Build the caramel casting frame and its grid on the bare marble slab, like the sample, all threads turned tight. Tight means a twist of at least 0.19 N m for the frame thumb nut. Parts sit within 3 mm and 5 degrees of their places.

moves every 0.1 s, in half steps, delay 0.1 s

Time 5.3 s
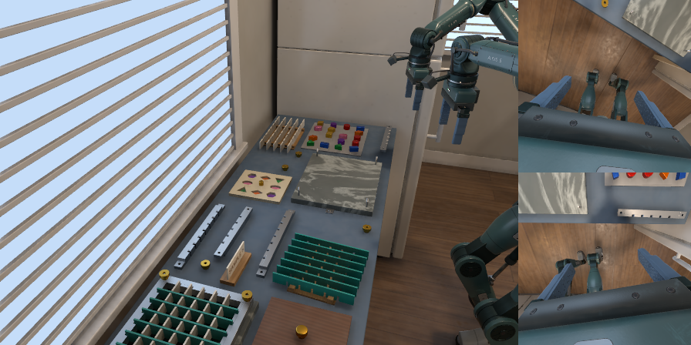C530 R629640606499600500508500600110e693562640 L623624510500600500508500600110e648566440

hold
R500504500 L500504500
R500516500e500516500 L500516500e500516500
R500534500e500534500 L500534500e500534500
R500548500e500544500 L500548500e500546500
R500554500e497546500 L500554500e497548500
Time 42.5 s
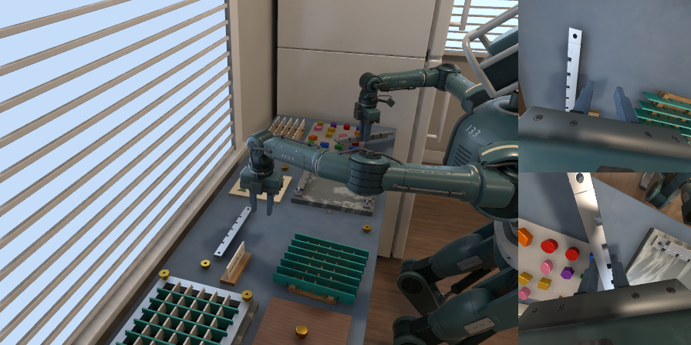C530 R594682619499600497522498402022e670629639 L500683505500600499594500466036e558623458

R428504429497566500500
R437508439497558500500
R457514457498542501500
R475518476500524500500
R490512490500510500500e484498494
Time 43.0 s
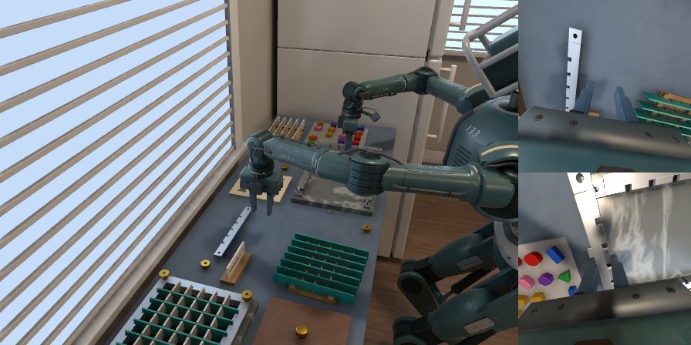C530 R578684603498600496472496404022e649631635 L500683505500600499594500466036e558623458

hold
hold
hold
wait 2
R502500499500502500500
R502502499500504500500
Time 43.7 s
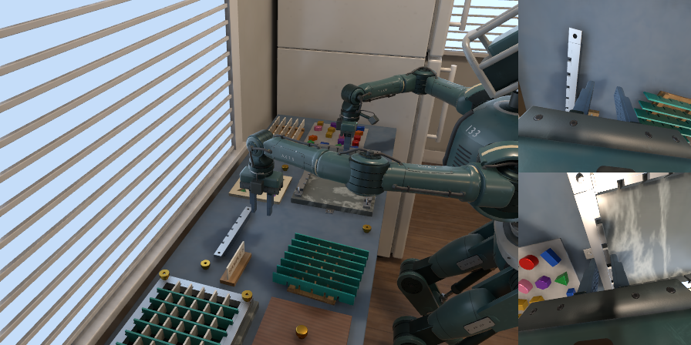C530 R577685603498600496469496405022e647631635 L500683505500600499594500466036e558623458

R502506499
R500508500
R500508500
R500510500
R500508500
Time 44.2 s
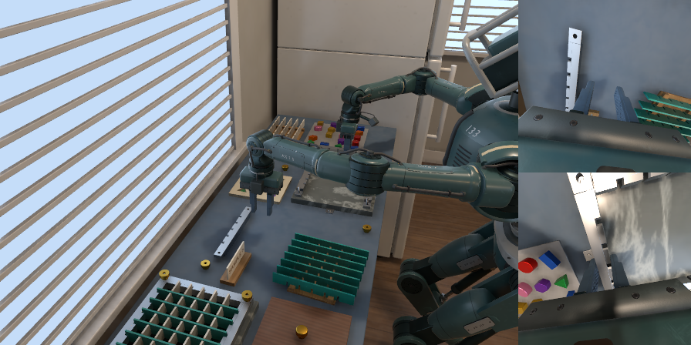C530 R577687603498600496467496406022e647631635 L500683505500600499594500466036e558623458

hold
hold
hold
R500500500
R501504502
R501508502
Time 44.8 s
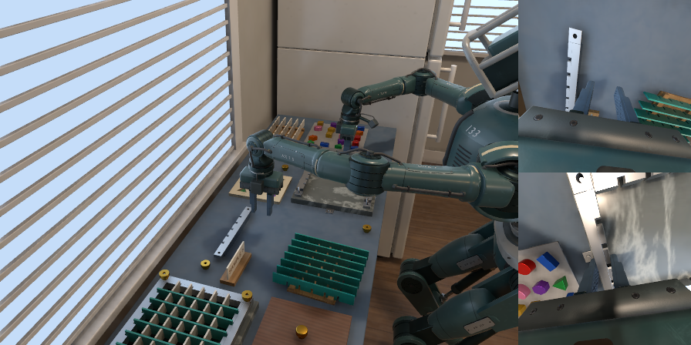C530 R577689603498600496468496406022e647632635 L500683505500600499594500466036e558623458

R501510502
R500510503
R500510503502500499500
R501510502506500498500
R502512503506500498500
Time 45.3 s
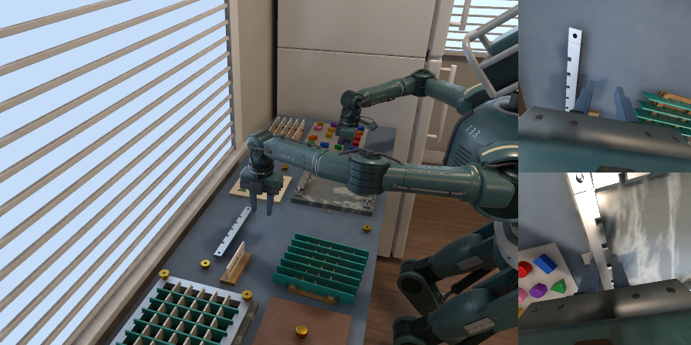C530 R577691603498600497467496406022e647633635 L500683505500600499594500466036e558623458

R501510502504500499500
R501504502502500499500
hold
hold
R501502502500500500510
hold
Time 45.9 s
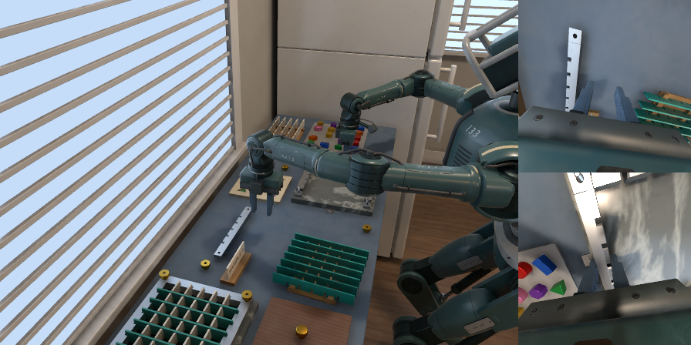C530 R577693603499600499467499405022e646633634 L500683505500600499594500466036e558623458

hold
hold
R500484500
R500458500
R489446498500490500500
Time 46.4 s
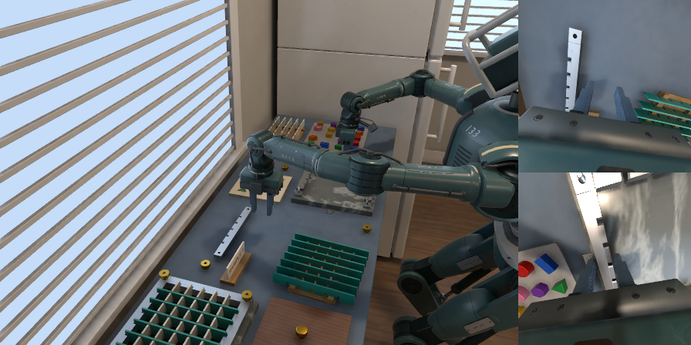C530 R577691603499600499467499405032e646633634 L500683505500600499594500466036e558623458

R475452496500474500500
R457470491500454500500
R440486488500436500500
R432496487500424500500
R429498486500420500500
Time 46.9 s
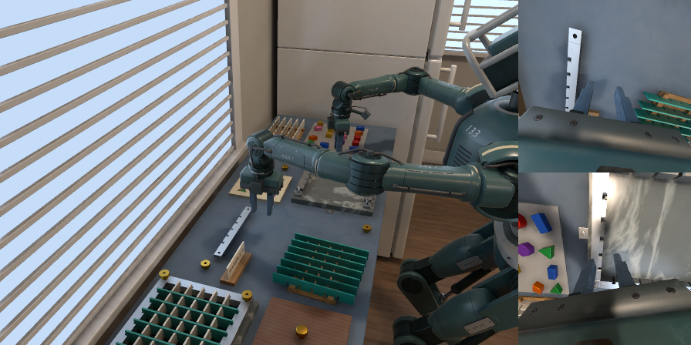C530 R567682601499600499506499400032e638630631 L500683505500600499594500466036e558623458

R428498485500420500508e438490461
R428498485501420502500
R431498485501420502500
R434500486500422500500
R443498489498436501500
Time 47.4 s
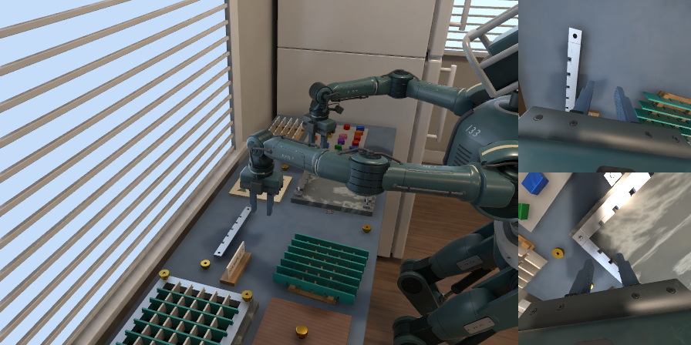C530 R548681597500600499572500430040e622629620 L500683505500600499594500466036e558623458

R460498492500456503500
R478500496501474502500
hold
R498500501
hold
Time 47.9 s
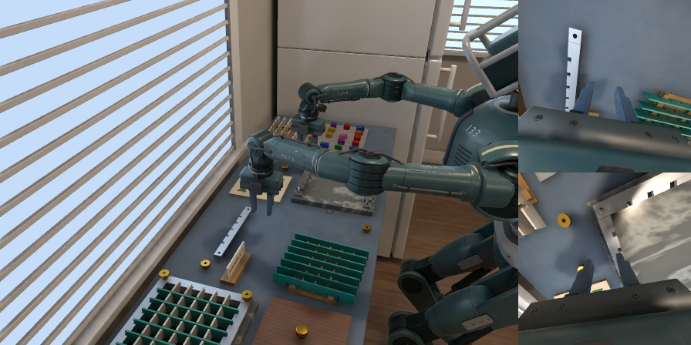C530 R540681596499600499589500454040e614628612 L500683505500600499594500466036e558623458

hold
B504502500
B515507500
B529513500
L496504498 B537517500
B536517501
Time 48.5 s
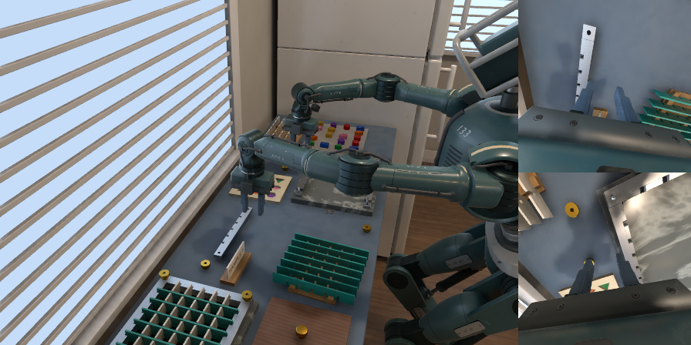C530 R532681595499600499589501454040e607628612 L492682504500600499594500466036e552623458

R500500500500498500500 B525512501
hold
hold
hold
hold
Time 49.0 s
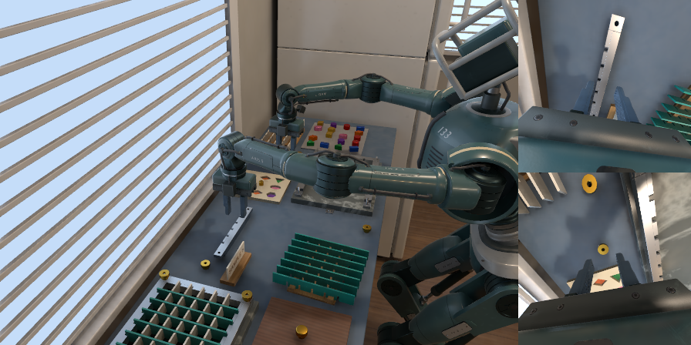C530 R522681594499600499589501454040e595628610 L482682503500600499594500466036e540623456

hold
hold
L494508495
L487520489
L491536491
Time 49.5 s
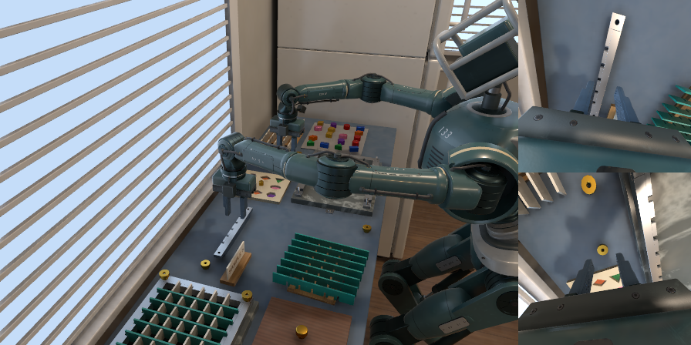C530 R522681594499600499589501454040e596628610 L482684502500600499594500466036e540623456

L498548497
L500556500
L500554500
L498542501
L500526500
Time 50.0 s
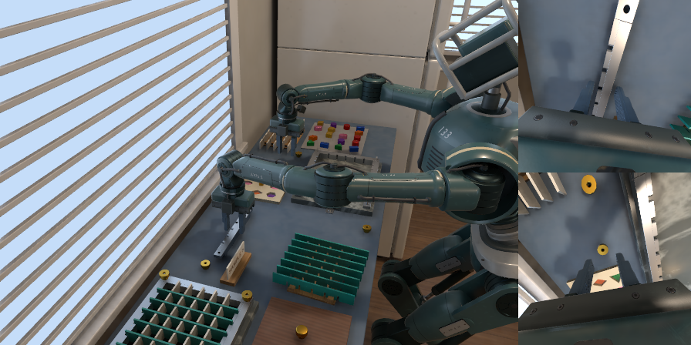C530 R522681594499600499589501454040e596628610 L481697501500600499594499466036e540630457

L500512500
hold
hold
L500498500500500500474
hold
L500500500
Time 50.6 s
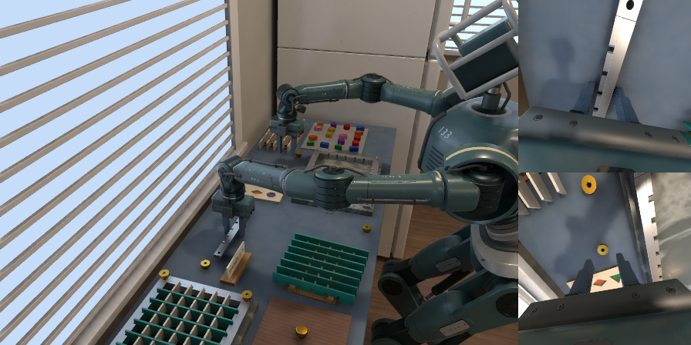C530 R522681594499600499589501454040e596628610 L481699501500600499594500466034e540632458

hold
hold
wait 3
L500480500
L500458500
L501428502500502500500
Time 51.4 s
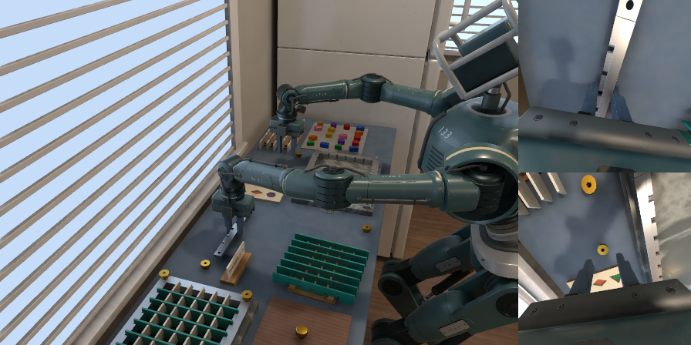C530 R522681594499600499589500454040e596628610 L481698501500600499594499466022e540631458

L509414506500506500500e502448489
L526432513500516500500
L551464523502528499500
L577486536502544499500
L597494547503558500500
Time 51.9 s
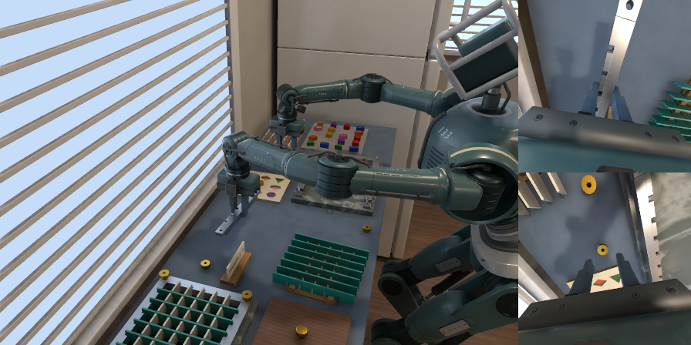C530 R522681594499600499589500454040e596629610 L486682504500600499589500455022e540621452

L610498552503564500500
L614500554502566499500e502488489
L612498555502566499500e501488504
L612498555502566499500e501490512
L615498556503566500500
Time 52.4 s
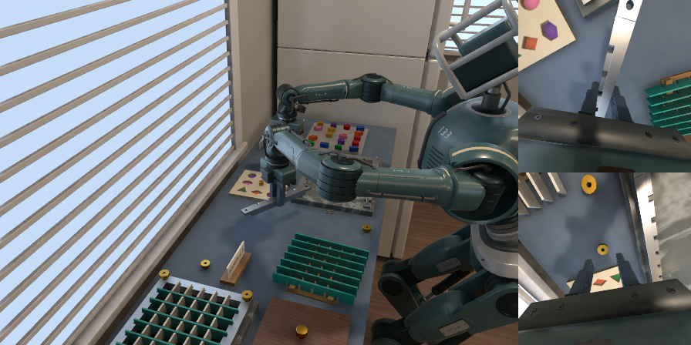C530 R522681594499600499589500454040e596628610 L515682517500600501550501414022e541618447

L614500554503566500500
L611500554502566499500
L607502551502564499500
L592508543501554502500e502498545
L571516535503542500500e502504538
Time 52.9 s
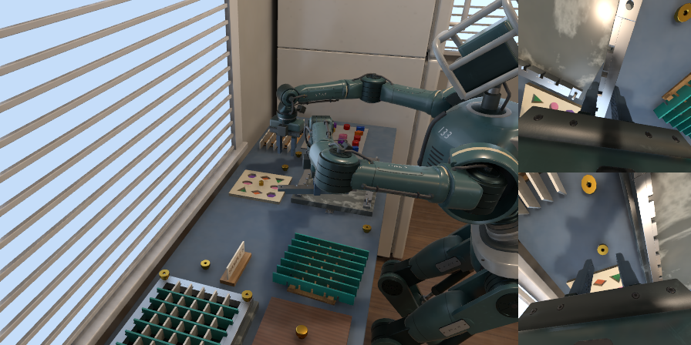C530 R522681594499600499589500454040e596629610 L545682531501600502491503400022e541618455

L542520522502524499500e501508526
L519520509500510500500
L507512503500504500500
L503504500
hold
